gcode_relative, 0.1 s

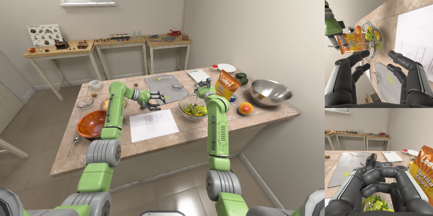R 749 -234 221, 98 5 -21, 7 -99 12, 0, tips 19 18 124, 18 -14 90, -18 -22 96, -18 6 124. L 659 11 149, 18 -83 -53, -11 52 -85, 42, tips 19 29 147, 18 -29 147, -18 -29 147, -18 29 147. Base. Head 0 45. Camera 116 1 650, 71 0 -71, 0 -100 0

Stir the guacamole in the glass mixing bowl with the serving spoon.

T1 G91 G1 X0.1 Y4.5 Z17.5 A0.0 B-0.1 C2.2 S0.0
T2 G91 G1 X-0.1 Y-0.4 Z0.1 A0.0 B0.0 C0.0 S41.5
